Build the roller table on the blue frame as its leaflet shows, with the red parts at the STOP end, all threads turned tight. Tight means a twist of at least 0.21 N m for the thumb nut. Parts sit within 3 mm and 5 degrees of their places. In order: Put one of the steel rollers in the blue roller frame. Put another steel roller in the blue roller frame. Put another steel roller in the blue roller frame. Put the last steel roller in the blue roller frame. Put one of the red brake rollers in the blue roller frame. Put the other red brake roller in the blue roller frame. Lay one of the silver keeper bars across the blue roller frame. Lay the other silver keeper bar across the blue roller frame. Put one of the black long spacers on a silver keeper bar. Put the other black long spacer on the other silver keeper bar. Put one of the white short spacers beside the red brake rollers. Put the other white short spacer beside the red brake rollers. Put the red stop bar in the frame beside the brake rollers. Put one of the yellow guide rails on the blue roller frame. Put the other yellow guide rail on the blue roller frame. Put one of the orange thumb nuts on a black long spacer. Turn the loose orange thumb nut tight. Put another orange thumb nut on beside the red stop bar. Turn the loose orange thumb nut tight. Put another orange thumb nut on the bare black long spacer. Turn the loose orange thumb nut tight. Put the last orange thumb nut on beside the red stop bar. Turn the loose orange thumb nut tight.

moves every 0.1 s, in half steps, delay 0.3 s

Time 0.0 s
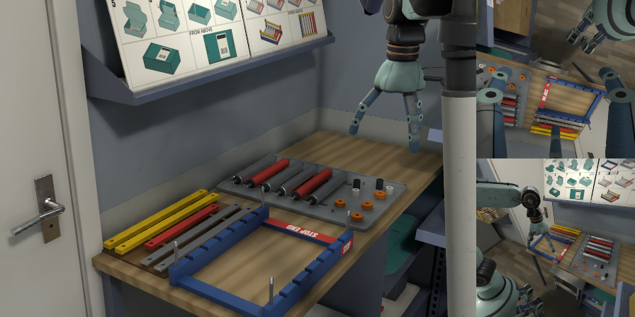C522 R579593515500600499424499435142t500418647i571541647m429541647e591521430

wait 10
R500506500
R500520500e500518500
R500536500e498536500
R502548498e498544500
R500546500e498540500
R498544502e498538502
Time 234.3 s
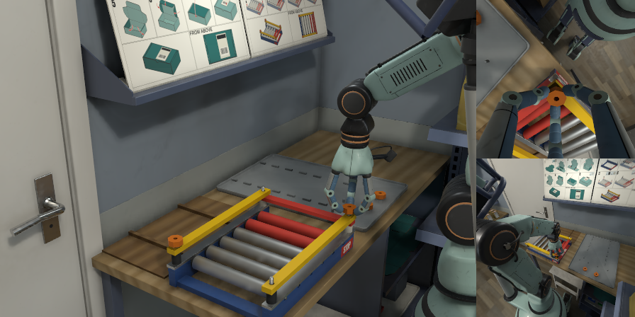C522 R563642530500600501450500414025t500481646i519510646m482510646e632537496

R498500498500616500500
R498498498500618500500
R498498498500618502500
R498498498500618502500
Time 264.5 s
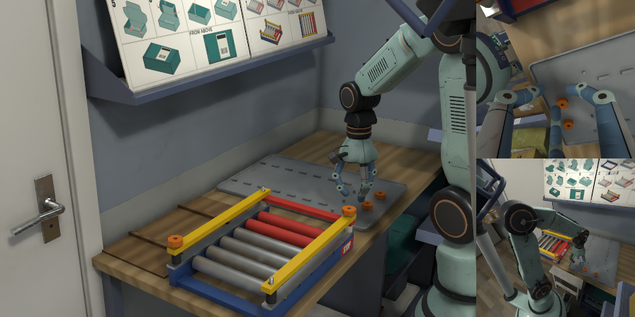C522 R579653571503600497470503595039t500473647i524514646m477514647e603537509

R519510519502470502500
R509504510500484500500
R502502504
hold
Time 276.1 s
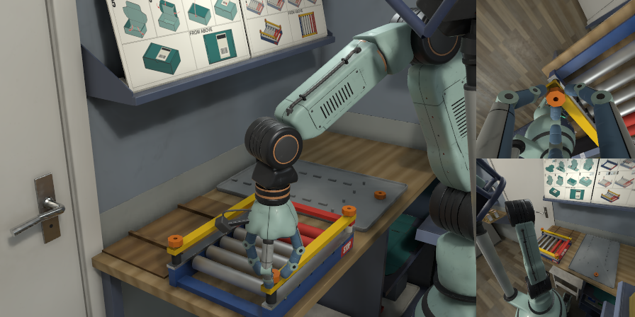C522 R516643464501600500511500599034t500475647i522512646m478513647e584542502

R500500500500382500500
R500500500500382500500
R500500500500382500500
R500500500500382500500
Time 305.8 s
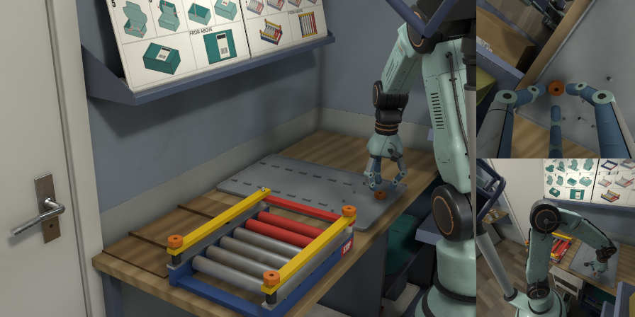C522 R598660596501600501412500547039t500472647i524513647m477514646e600541528

R500518500502500500500
hold
hold
R500500500
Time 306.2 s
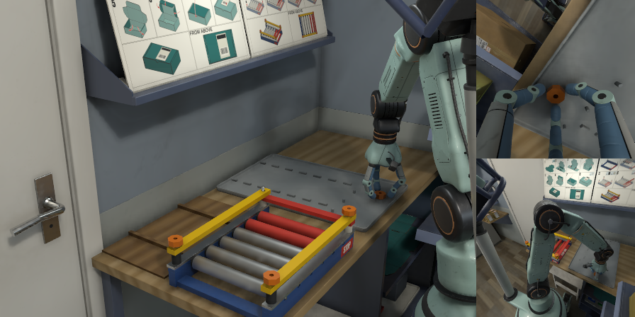C522 R598665596502600503412500547039t500472647i524513647m477514646e599542531

Rt500506500i495498500m504498500
hold
Rt500506500i495498500m504498500
Rt500505500i495497500m504497500
Rm504497500
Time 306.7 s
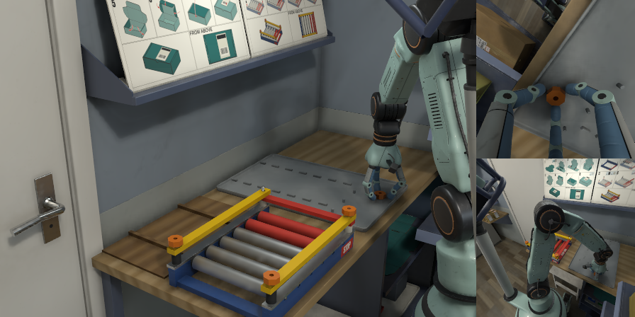C522 R598665596502600503412500547035t500475647i522513647m478513646e599542531

Rt500502499i498498499m501499499
Rt500505497i494496497m506497497
Rt500508496i491495495m508495496
hold
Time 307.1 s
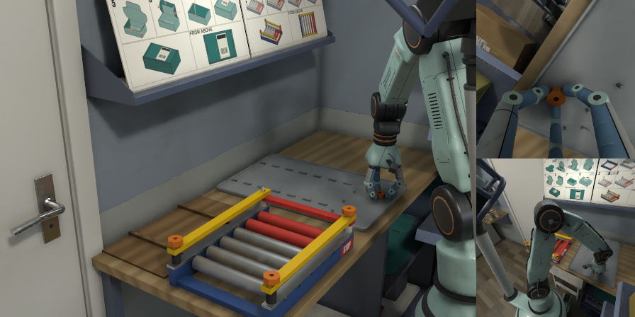C522 R598665596502600503412500547027t500479648i519511647m481511647e599542531

hold
R500486500
R498474500500498500500t500506498
R490472497500486500500
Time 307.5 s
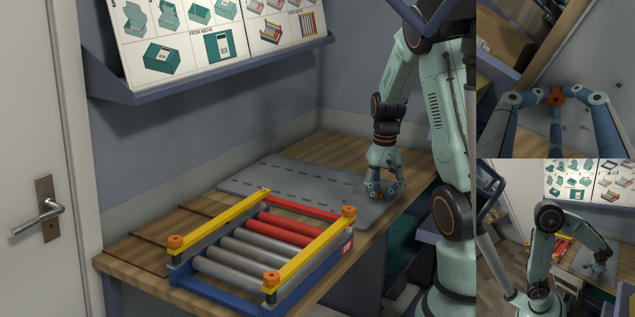C522 R598665596502600503412500547026t500480646i518511646m481511646e599542531

R477474491498470498500
R453474483498448498500
R430472474498426500500
R406468463496406500500
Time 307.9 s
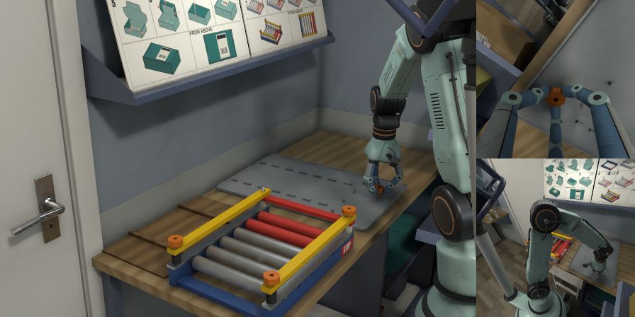C522 R596659595502600503407501537026t500480647i518510646m481511646e600541526

R389464456496396500500
R383464455496392500500
R381464455496390500500
R381464453496390502500
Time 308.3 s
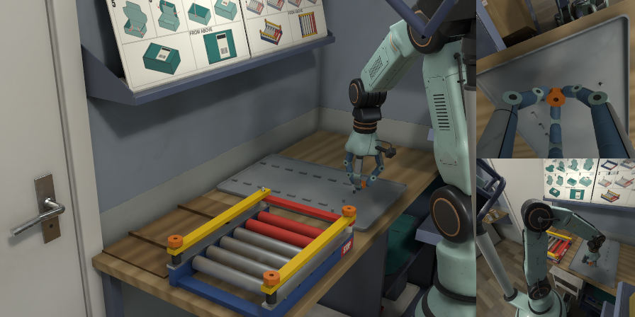C522 R577653587501600502404501472026t500480647i518510646m481511646e599539519

R381464453496390502500
R381464453496390504500
R381468455496392504500
R387472459498396504500
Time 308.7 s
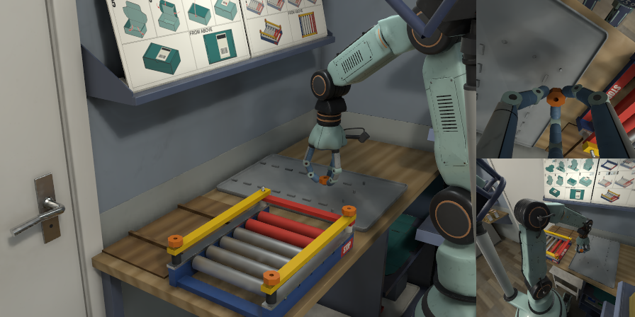C522 R551644577500600500456500410026t500480647i518510646m481511646e597539517

R396478462498404504500i493496497m509496496
R416488469498422504500
R437496478498440504500
R457500486498458504500
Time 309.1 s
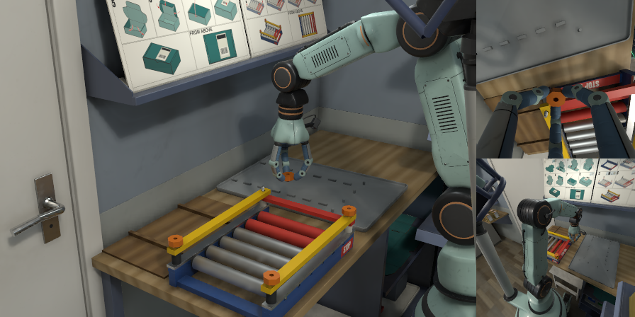C522 R527638568499600498532499405026t500480647i518510646m481511646e591542519

R473500492498476504500
R490500497500490502500
R498502500
hold
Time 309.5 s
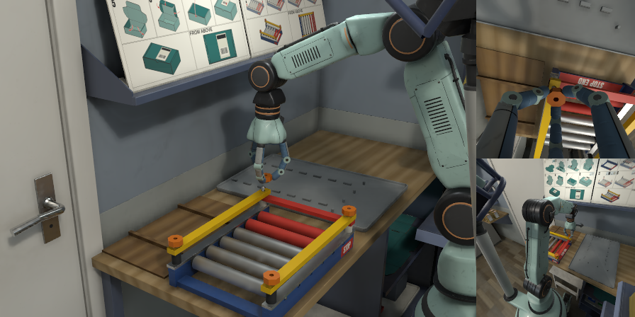C522 R517638564498600497562499421026t500480647i518510646m481511646e586544521

R500500500
hold
hold
hold
R500504500
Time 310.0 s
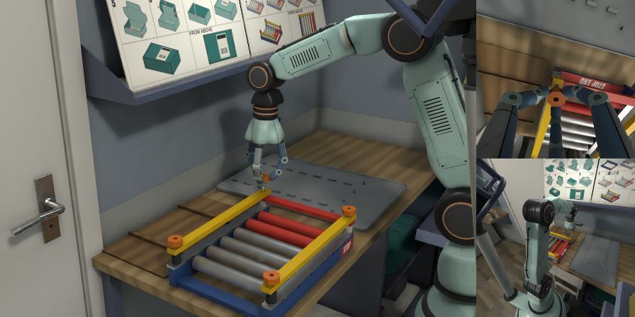C522 R516638564498600497563499422026t500480647i518510646m481511646e586544521

R500508500
R500510500
R500510502500502502500i492497497m508495497
R498512502
R498512500
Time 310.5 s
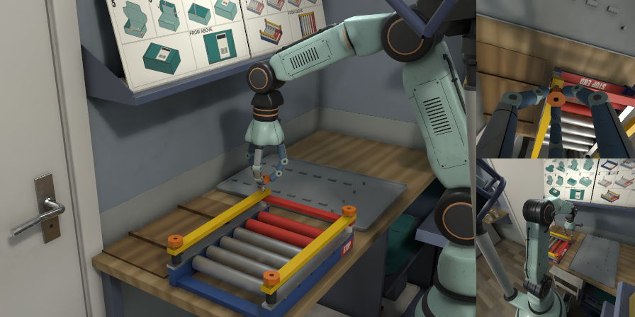C522 R516639564498600497563499422026t500480647i518510646m481511646e586544522

R500510500
R500510500
R500510500
hold
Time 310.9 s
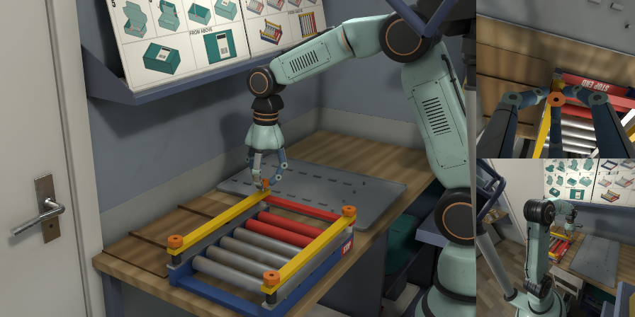C522 R516641564497600497562500422026t500480647i518511646m481511646e585544522

R500500500
hold
hold
hold
hold
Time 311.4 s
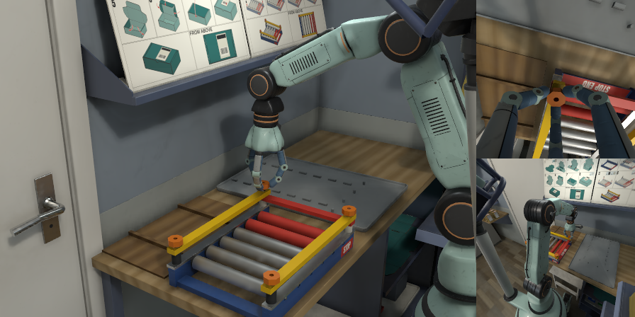C522 R516642564497600497562500422026t500480647i518511646m481511646e585544522

hold
R500500500500548498500t500508497i490495496m510495496
R500500498498596496500t500509496i488494494m512493494
R500500498498614496500
R500500498498616496500t500509496i487495494
R498500498498616496500
R498500498498616496500
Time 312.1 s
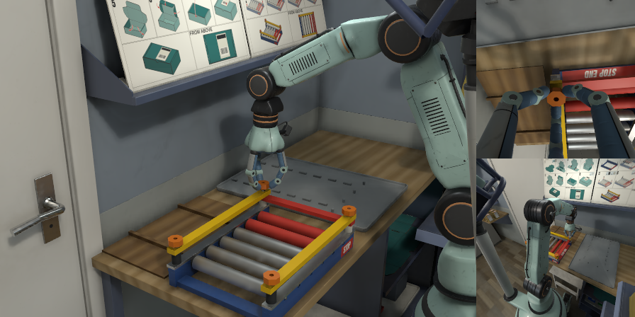C522 R516642564498600498510498401025t500480646i518510646m482511646e585544522

R498498498500616498500
R498498498500616498500
R498498498500616498500
R498498500500616498500t500510496i486497494
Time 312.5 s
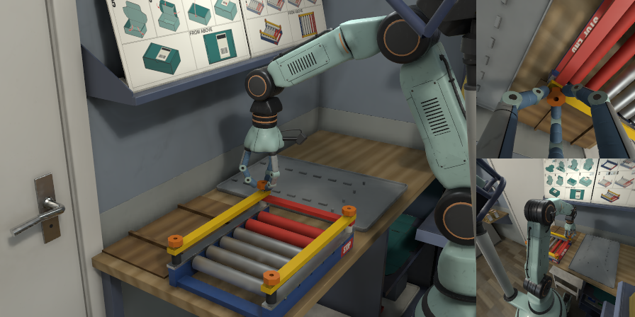C522 R516643564499600498438498421025t500480647i519510646m482511646e584545522

R498498500500616498500
R498498500500616500500
R498498500500616500500
R498498500500616500500
